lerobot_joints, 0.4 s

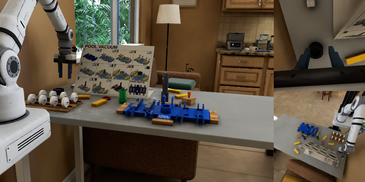R joints -7 39 90 3 52 8, 641 80 915, -3 4 -100, -6 -100 -4, 44. Torso joints 483. Base. Camera -575 -564 1169, 95 19 -24, 20 -98 2
{"j1.pos": -6.8, "j2.pos": 38.8, "j3.pos": 90.3, "j4.pos": 3.4, "j5.pos": 52.3, "j6.pos": 7.9, "grip.pos": 40, "t1.pos": 483.1, "forward.pos": 0.0, "left.pos": 0.0, "turn_left.pos": 0.0}

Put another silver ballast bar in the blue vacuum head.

{"j1.pos": -9.8, "j2.pos": 45.7, "j3.pos": 77.8, "j4.pos": 2.1, "j5.pos": 56.8, "j6.pos": 11.1, "grip.pos": 40, "t1.pos": 483.1, "forward.pos": 0.0, "left.pos": 0.0, "turn_left.pos": 0.0}
